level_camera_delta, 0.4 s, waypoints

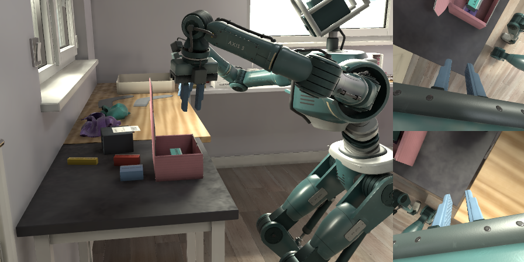R -54 294 1630, -25 93 -27, -75 -1 66, 26. L -16 219 1050, -9 97 22, 93 0 37, 26. Base. Camera 480, 0 26 96, 100 1 0

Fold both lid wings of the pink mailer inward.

R433474393504450502500 L410517567500521500500 B500500500
